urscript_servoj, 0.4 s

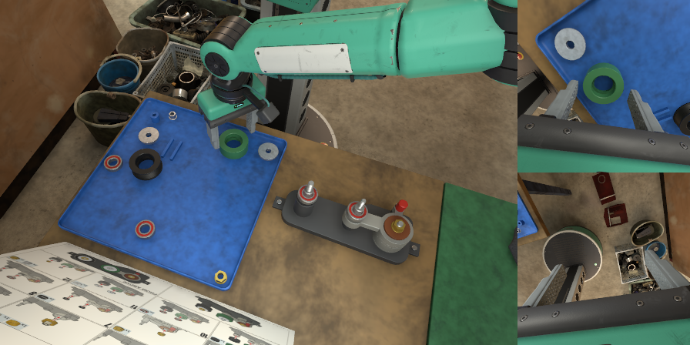R joints 117 76 -84 123 -66 113 -128, 398 -381 1161, 0 0 -100, 0 -100 0, 110. L joints 106 29 -119 124 -89 65 -32, 435 94 890, 0 0 -100, 84 -54 0, 70. Torso joints 605. Camera 822 317 1472, -48 -20 -85, -45 89 4
servoj([2.0425, 1.3298, -1.4650, 2.1395, -1.1445, 1.9697, -2.2377]) # right
rq_move(0) # right
servoj([1.8574, 0.5147, -2.0777, 2.1629, -1.5587, 1.1308, -0.5558]) # left
rq_move(94) # left
set_torso([0.605])

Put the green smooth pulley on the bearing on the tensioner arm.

servoj([1.8552, 0.5182, -2.0804, 2.1631, -1.5627, 1.1297, -0.5581]) # left
